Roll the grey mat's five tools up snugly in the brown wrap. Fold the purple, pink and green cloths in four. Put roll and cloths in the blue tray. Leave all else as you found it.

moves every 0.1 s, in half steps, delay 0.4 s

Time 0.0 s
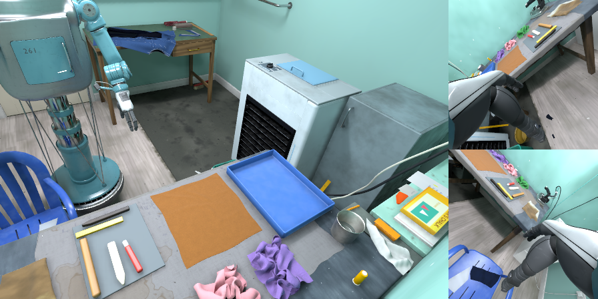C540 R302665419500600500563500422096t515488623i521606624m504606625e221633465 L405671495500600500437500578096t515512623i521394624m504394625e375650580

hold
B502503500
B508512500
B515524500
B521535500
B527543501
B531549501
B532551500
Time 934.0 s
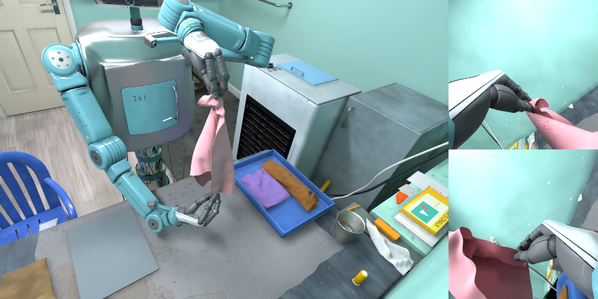C540 R506649375560433543560502420000t515540626i521551626m504548626e417646412 L502567383535588467449547572000t515460626i522449626m504451626e531564450

hold
Rm502494496
hold
hold
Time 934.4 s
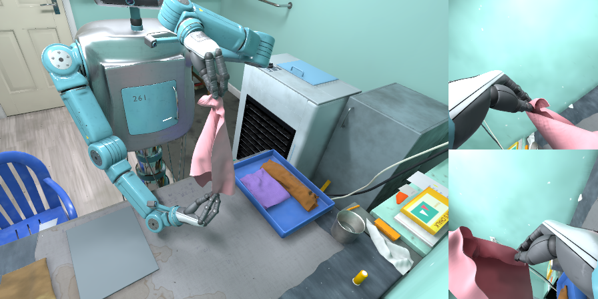C540 R506649375560433543560502420000t515540625i519550625m503547625e417646412 L502567383535588467449547572000t515460626i522449626m504451626e531564450

hold
R490492494494500503500 L509504505497502505500
R477482485487498507500 L518508513495506509500e532510525
R464472478480496512500 L529514518492512514500e548520541
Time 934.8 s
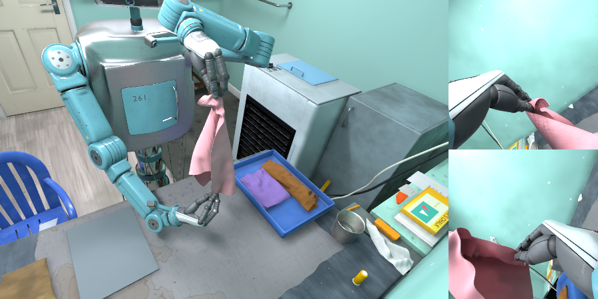C540 R506649375560433543560502420000t515540625i521549625m503545624e417646412 L502567383535588467449547572000t515460626i522449626m504451626e531564450

R456464475474496513500e431516480 L536516522490516517500
R451460473472496514500e433512481 L539522524490516522500
R449456472471496516500e435504473 L541524525490518522500t501479493i498513494m501506497
R451454473470496517500e436494466 L540528523489518524500t502477492i497515494m501507497
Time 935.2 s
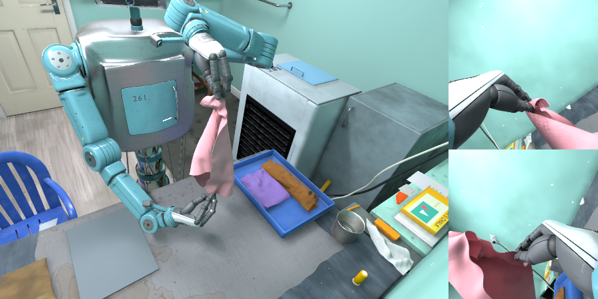C540 R503647373562438548561499421000t515540625i521549625m503545624e412648412 L504569384530588464449547572000t515460626i522449626m504451626e534565452

R454452476471496516500e445490467 L538530522488518525500t502475491i497516493m501508496
R459452479472498514500 L534532521489516528500t503473489i497518492
R464452482472500514500 L533534519489516528500t503479493i502515494m500506497
R468452484474502513500 L528536516489516528500t502482494i502513495m499505497
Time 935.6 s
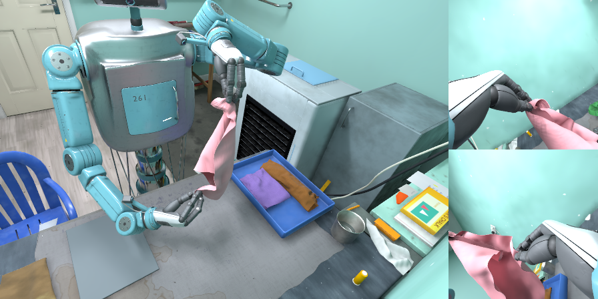C540 R493639368566457561564490424000t515540625i521549625m504545624e398650407 L512573389511588455452545575000t515460626i523449626m504451626e547575464

R468454487475502511500 L526538515491516529500
R472456489477500512500 L525542516491516529500
R473454487480500512500 L525544516491514529500
R474454490480502512500 L524544514492514530500
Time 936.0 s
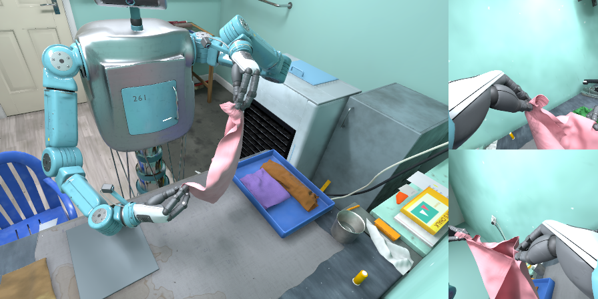C540 R485629364570478568566482427000t515541625i521549625m504545624e386647400 L518580392488584447452542577000t517461626i524449626m505452626e556588479

R475456491480502512500 L523546513492516530500
R477456492481502510500 L521548512491516529500
R479454493481502510500 L518548513491514529500
R480454495480502512500 L515548511492514530500
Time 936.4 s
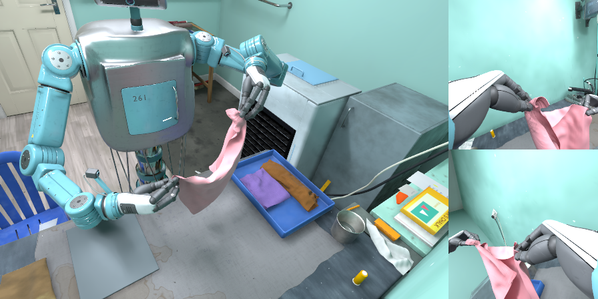C540 R479621362571496570567476430000t515541625i521549625m504545624e376641393 L522589396465575444453537580000t516461626i523449626m503453625e559599495

R483454497478504511500e467450470 L514548508492514530500
R487452499477504512500e467446472 L513548505491514532500t500480494
R490450501477506512500e472446473 L510548503491512532500t500478492i497514494m501505497
R493448505474506513500 L506546501492512530500t500480494i497513495m501505498
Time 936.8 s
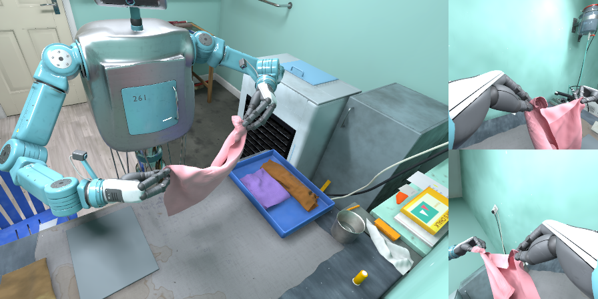C540 R474612360572512568568472432000t515541625i521549625m504544624e369634387 L525598398443562446454532583000t516461626i523449626m503453625e558605509

R498446508473506515500 L503546499492512530500t500482494i496512495m501504498
R501442510471508516500 L497542496493512528500t500481494e474556490
R506444515471510516500 L494540494494512527500t500482494i496511496
R506444517472510514500 L492534493495512525500
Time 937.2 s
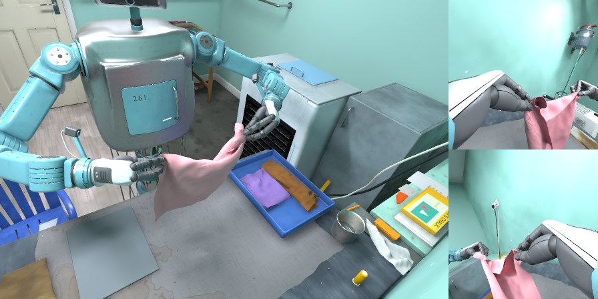C540 R471602360573529562568466435000t515541625i521549625m504544624e362623381 L527608400426544449456526586000t517460626i525449626m504453625e556611515

R510446519472510514500 L489534491497510526500
R513448519470510513500 L487534490497508526500
R514448520469510515500 L485534489497508526500
R517450523471512516500 L482534487498508524500
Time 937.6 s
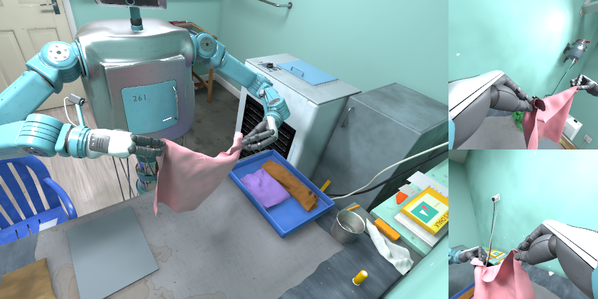C540 R472591362572550549569461439000t515541625i521549625m504544624e359609376 L526616399415525454459522588000t515461626i522449626m504453625e551623513

R519452522472512514500 L478536486497508526500
R521456523472512514500 L477540485497506526500
R522458522472512514500 L475542484498506529500
R523464520474512513500 L475540484498504529500
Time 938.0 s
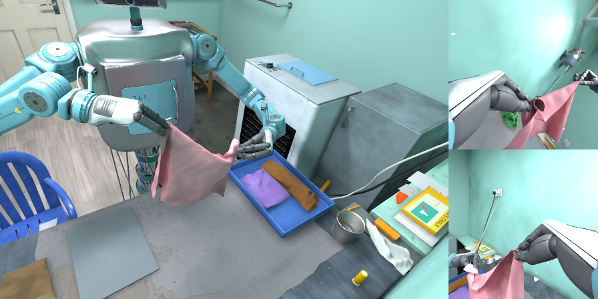C540 R474581366569566531569455443000t515541625i521549625m504544624e361598372 L523622397409507459461516591000t514461626i521449626m504453625e543633508

R522472517478512511500 L473542483499504527500
R521482516483510509500 L471538482499502522500
R519486515487508507500 L470534481500500521500
R517490514488506505500 L470530481501500519500
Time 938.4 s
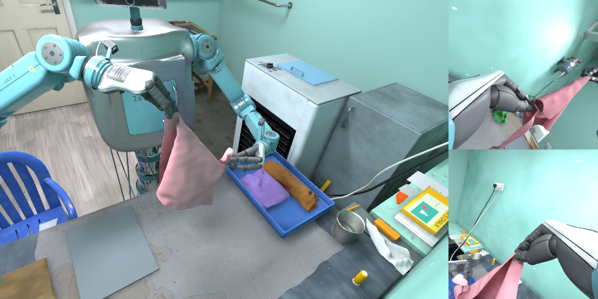C540 R479572369563577510568451446000t515541625i521550625m504545624e370589368 L518630394408488464463510592000t514461626i521449626m504452626e534642503

R517490514489506503500 L470528481500500516500
R516492512491506504500 L469528482501500514500e473512483
R515494511493506505500 L472526484502500513500
R509496508 L484514491
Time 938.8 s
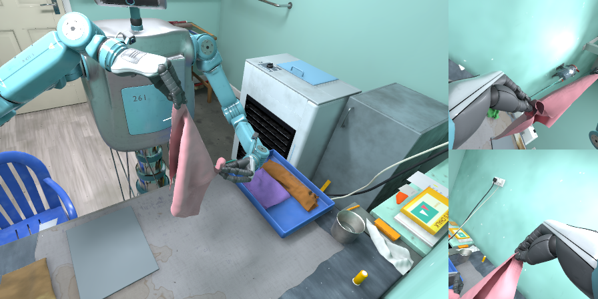C540 R483568372559581496568449447000t515541625i521550625m504545624e378582367 L512637390411472465463504593000t514461626i521449626m504452626e525649498

R503498502 L495504497501500503500
hold
hold
hold
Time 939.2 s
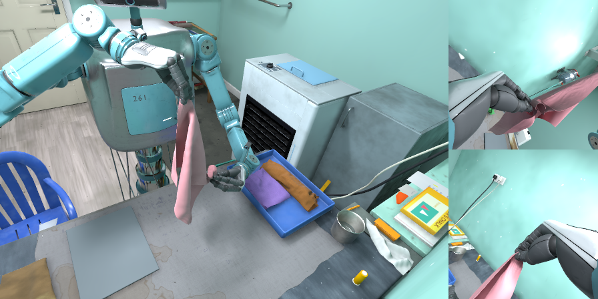C540 R486567374556582489567447448000t515541625i521550625m504545624e384578367 L506642387414463465463500593000t514461626i521449626m504452626e518652494

hold
hold
hold
hold
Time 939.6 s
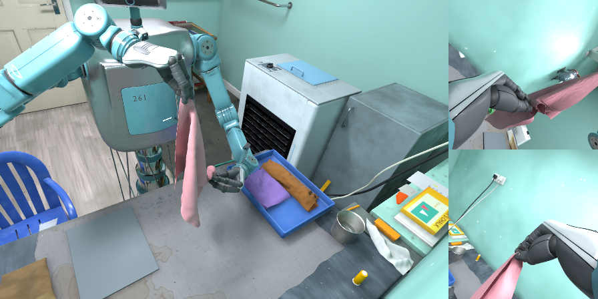C540 R486567374556582489567447448000t515541625i521550625m504545624e385578367 L506642386414463465463500593000t514461626i521449626m504452626e517652493

hold
hold
hold
Lt502483495i499509496m500503498
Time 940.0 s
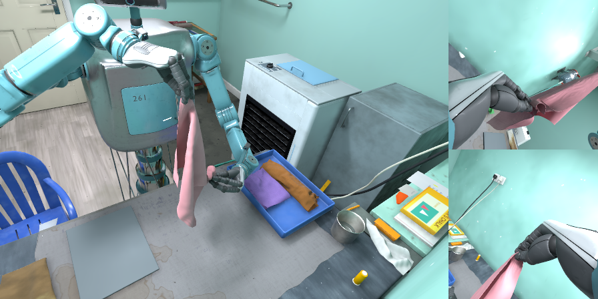C540 R486567374556582489567447448000t515541625i521550625m504545624e385578367 L506642387414463465463500593000t514461626i521449626m504452626e517652493

Lt501494498i500500499m500494500
Lt501508499i500487501m500484500
Lt501513498i500482501m500486499
Lt501514498i500485499m500486500
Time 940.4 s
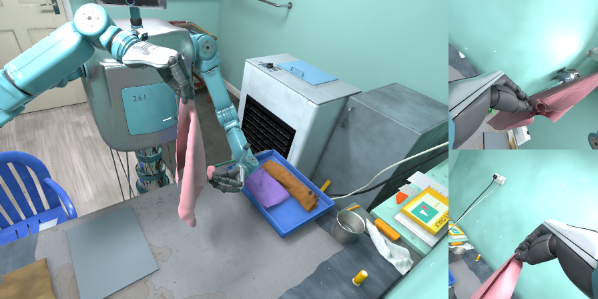C540 R486567374556582489567447448000t515541625i521550625m504545624e385578367 L506642387414463465463500593000t514461626i521449626m504452626e517652493

Lt500509499i500491499
hold
Lt500501500
hold
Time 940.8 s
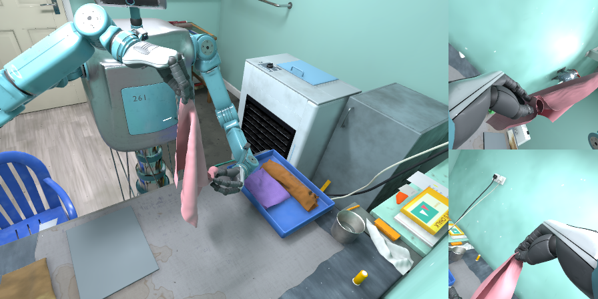C540 R486567374556582489567447448000t515541625i521550625m504545624e385578367 L506642387414463465463500593016t515469625i521437626m504438625e517652493

hold
L505504503499500502500
L516510509
L526516515498500503500
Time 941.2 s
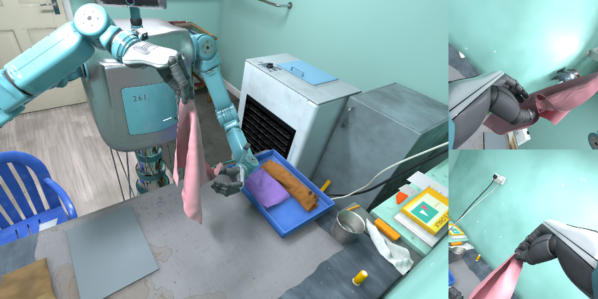C540 R486567374556582489567447448000t515541625i521550625m504545624e385578367 L506642387414463465463500593028t515475624i521432626m504432625e517652493

L529520518e494504499
L527520517498500503500e489504499
L527520517e497502498
L527518517498500503500
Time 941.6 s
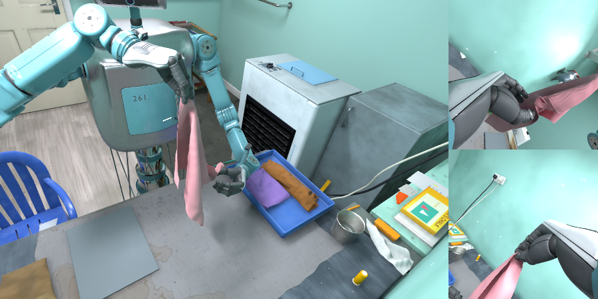C540 R486567374556582489567447448000t515541625i521550625m504545624e385578367 L507643387414462465463500593028t515475624i521431626m504432625e517652493

L527518517498500503500
L523514513
hold
hold
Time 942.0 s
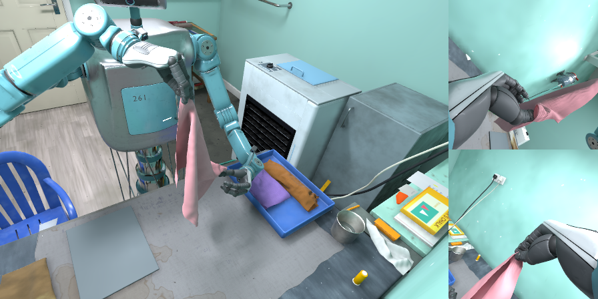C540 R486567374556582489567447448000t515541625i521550625m504545624e385578367 L514647392415460466462500593028t515475624i521431626m504432625e516652493

hold
hold
hold
hold
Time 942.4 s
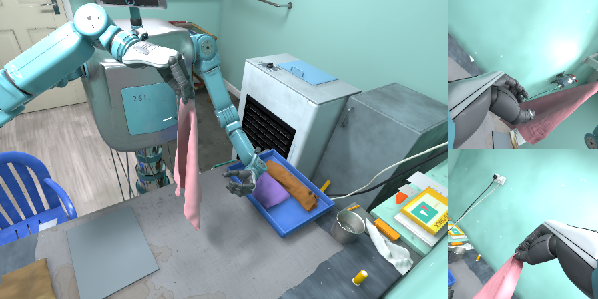C540 R486567374556582489567447448000t515541625i521550625m504545624e385578367 L518649394416458466462500593028t515475624i521431626m504432625e517652493

hold
hold
hold
hold
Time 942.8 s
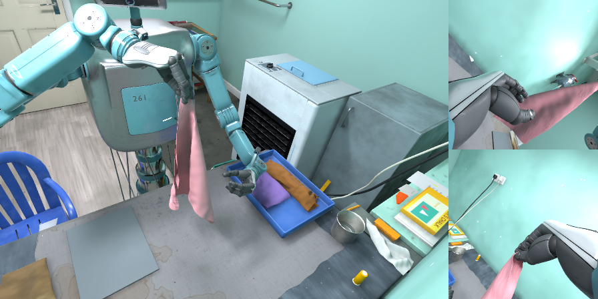C540 R486567374556582489567447448000t515541625i521550625m504545624e385578367 L518649394416458466462500593028t515475624i521431626m504432625e517652493

hold
hold
hold
hold
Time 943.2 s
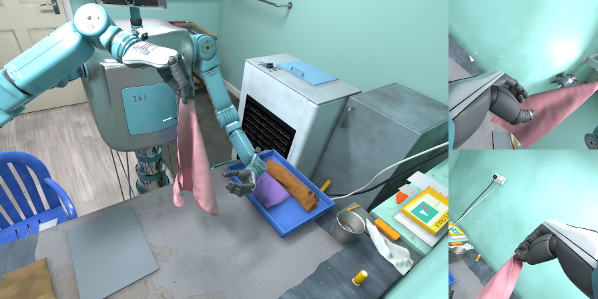C540 R486567374556582489567447448000t515541625i521550625m504545624e385578367 L518649394416458466462500593028t515475624i521431626m504432625e517652493

hold
hold
hold
hold
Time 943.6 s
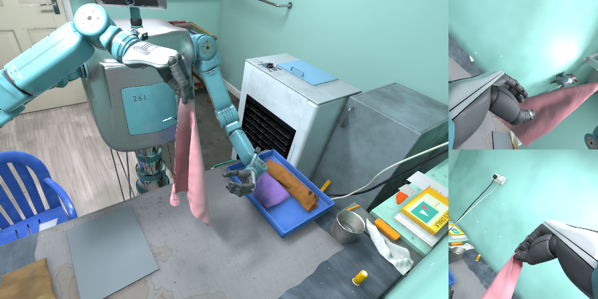C540 R486567374556582489567447448000t515541625i521550625m504545624e385578367 L518649394416458466462500593028t515475624i521431626m504432625e517652493

hold
hold
hold
hold
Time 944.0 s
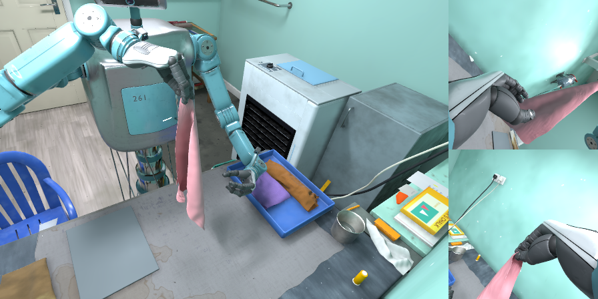C540 R486567374556582489567447448000t515541625i521550625m504545624e385578367 L518649394416458466462500593028t515475624i521431626m504432625e517652493

hold
hold
hold
hold
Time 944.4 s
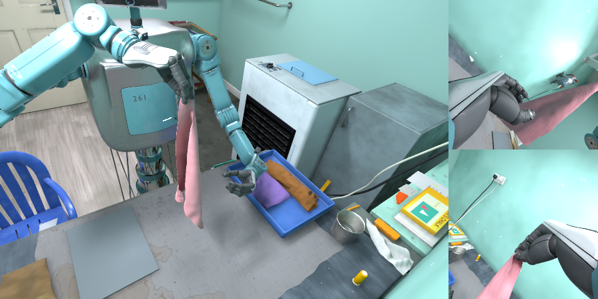C540 R486567374556582489567447448000t515541625i521550625m504545624e385578367 L518649394416458466462500593028t515475624i521431626m504432625e517652493

hold
hold
hold
hold
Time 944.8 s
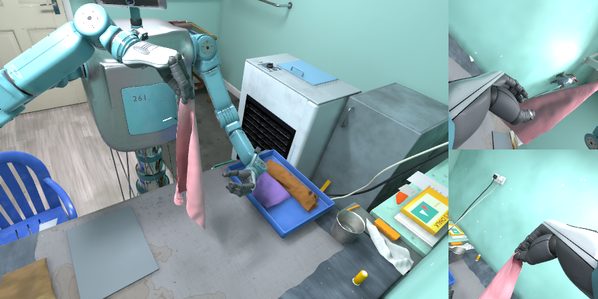C540 R486567374556582489567447448000t515541625i521550625m504545624e385578367 L518649394416458466462500593028t515475624i521431626m504432625e517652493

hold
hold
hold
hold
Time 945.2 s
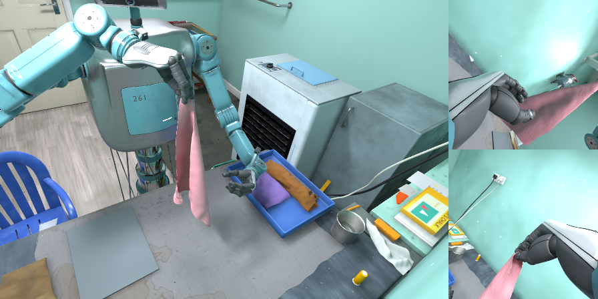C540 R486567374556582489567447448000t515541625i521550625m504545624e385578367 L518649394416458466462500593028t515475624i521431626m504432625e517652493

hold
hold
hold
hold
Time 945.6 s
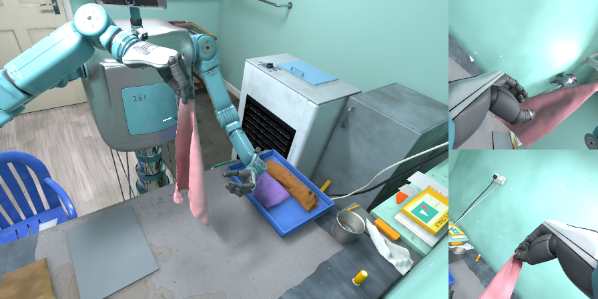C540 R486567374556582489567447448000t515541625i521550625m504545624e385578367 L518649394416458466462500593028t515475624i521431626m504432625e517652493

hold
hold
hold
hold
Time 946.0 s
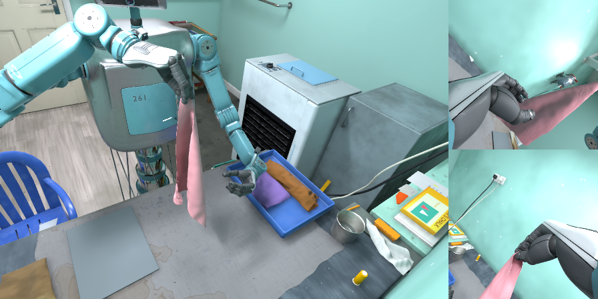C540 R486567374556582489567447448000t515541625i521550625m504545624e385578367 L518649394416458466462500593028t515475624i521431626m504432625e517652493

hold
hold
hold
hold
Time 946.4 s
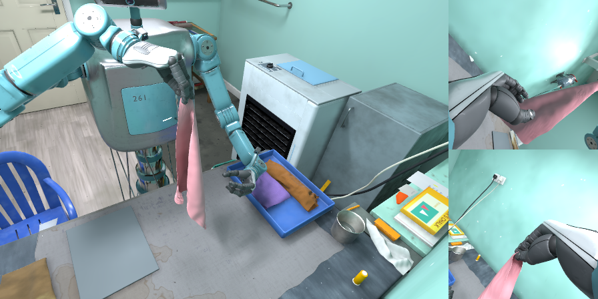C540 R486567374556582489567447448000t515541625i521550625m504545624e385578367 L518649394416458466462500593028t515475624i521431626m504432625e517652493

hold
hold
hold
hold
hold
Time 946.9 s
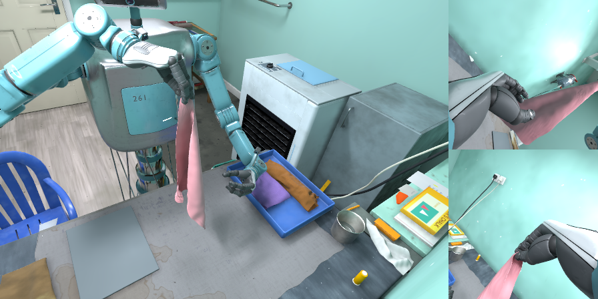C540 R486567374556582489567447448000t515541625i521550625m504545624e385578367 L518649394416458466462500593028t515475624i521431626m504432625e517652493

hold
hold
hold
hold
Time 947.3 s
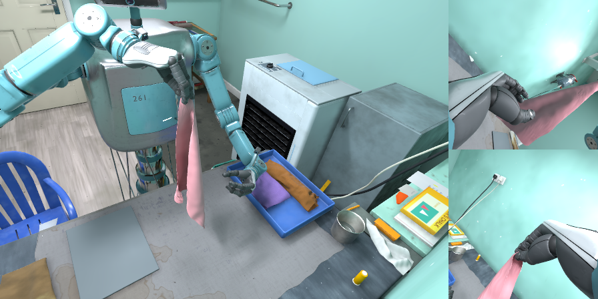C540 R486567374556582489567447448000t515541625i521550625m504545624e385578367 L518649394416458466462500593028t515475624i521431626m504432625e517652493

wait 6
R500500500498498499500
R500500500498494499500
R500500500500492500500
R498500499500492500500
R497500501500492500500
R497502501500490500500
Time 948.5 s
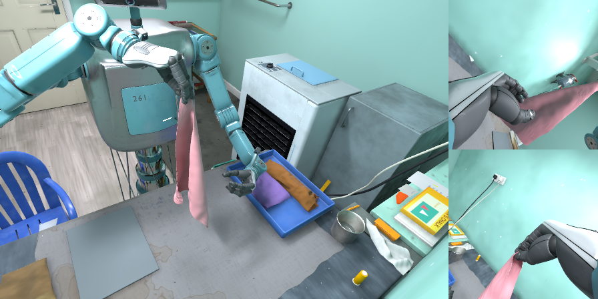C540 R486567374556582489567447448000t515541625i521550625m504545624e385578367 L518649394416458466462500593028t515475624i521431626m504432625e517652493

R500500500500490500500e487500499
R500500500500488500500
R499500502498486499500
R499502502498486499500
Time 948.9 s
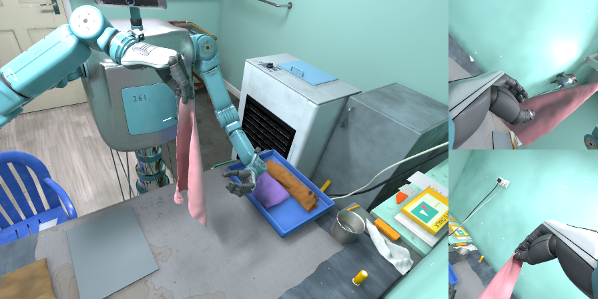C540 R486567375557582492570447452000t515541625i521550625m504545624e383579367 L518649394416458466462500593028t515475624i521431626m504432625e517652493

R498502499499486502500
R498500499499484502500
R499500502500482500500
R499502502500482500500
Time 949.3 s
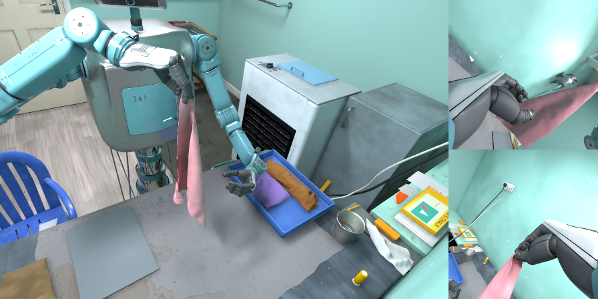C540 R486567375558582497574446459000t515541625i521550625m504545624e381580367 L518649394416458466462500593028t515475624i521431626m504432625e517652493

R499502502498482499500
R498500499498482499500
R498500499498482499500
R499502502500482500500
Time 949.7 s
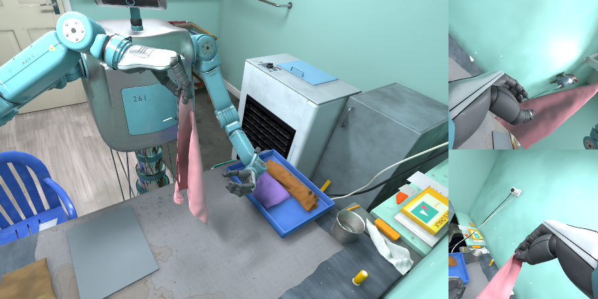C540 R486567375557582503578447468000t515541625i521550625m504545624e380581367 L518649394416458466462500593028t515475624i521431626m504432625e517652493

R499502502500480500500
R499500502500480500500
R500502500497482501500
R500502500497482501500
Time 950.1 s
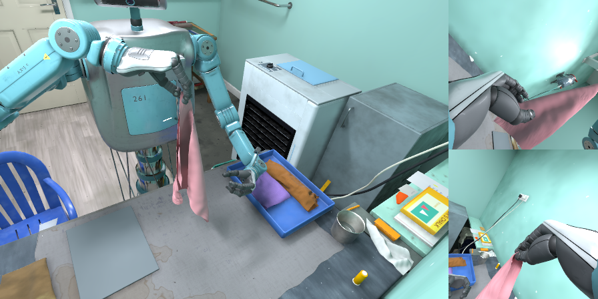C540 R485567376557582510582446479000t515541625i521550625m503545624e380583367 L518649394416458466462500593028t515475624i521431626m504432625e517652493

R499500502500480500500
R499500502500480500500
R498502499500482500500
R500502500498482499500e509500500
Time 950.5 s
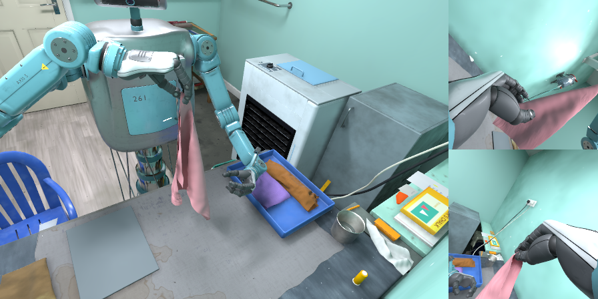C540 R485568376555582517584446491000t515541625i521549625m503545624e381585367 L518649394416458466462500593028t515475624i521431626m504432625e517652493

hold
R499500502500496500500
hold
hold
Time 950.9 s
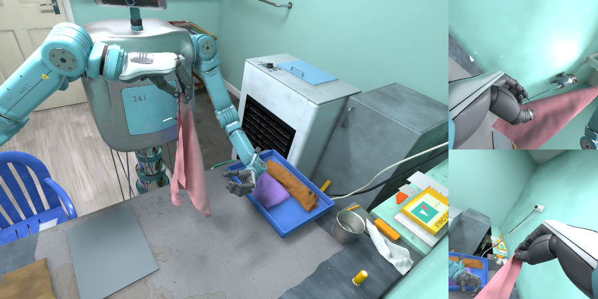C540 R485568377552582524584446503000t515541625i521549625m503545624e384587367 L518649394416458466462500593028t515475624i521431626m504432625e517652493

hold
R500500500499492502500
R500500500497484501500
R500500500498482499500
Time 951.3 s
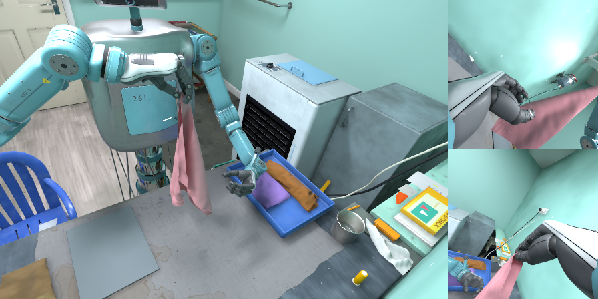C540 R485568377551582526584446508000t515541625i521549625m503545624e385587367 L518649394416458466462500593028t515475624i521431626m504432625e517652493

R499502502500482500500
R499502502500480500500
R501500503498480499500
R500500500498482499500
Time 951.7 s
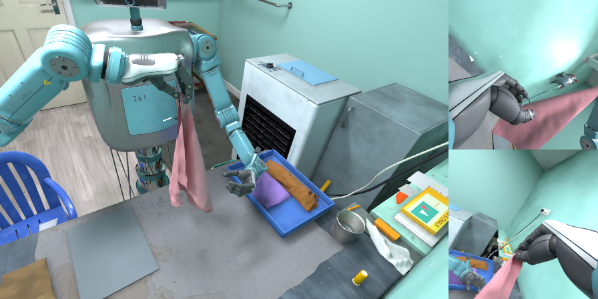C540 R485568377549582528583446513000t515541625i521549625m503545624e387587367 L518649394416458466462500593028t515475624i521431626m504432625e517652493

R499500502500482500500
R499502502499482502500
R501502503497480501500
R502500501498480499500
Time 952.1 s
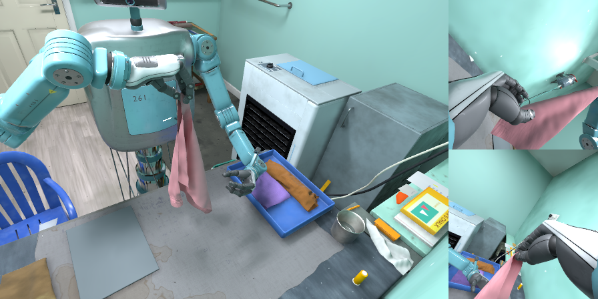C540 R484568377545582534581446523000t515541625i521549625m503545624e391587367 L518649394416458466462500593028t515475624i521431626m504432625e517652493

R500500500500482500500
R499500502500482500500
R499500502498482499500
R501500503498484499500
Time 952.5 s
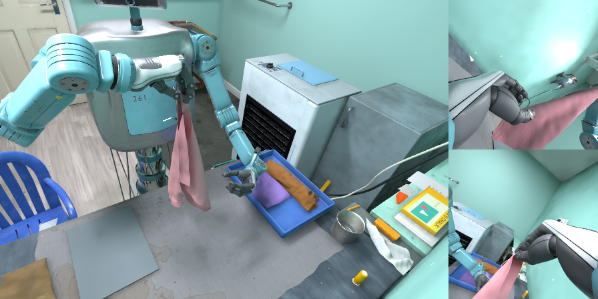C540 R484569378540583540577446535000t515541625i521549625m503545624e397587368 L518649394416458466462500593028t515475624i521431626m504432625e517652493

R499502502499486502500
R499502502499486502500
R499502502498486499500
R502500501498488499500
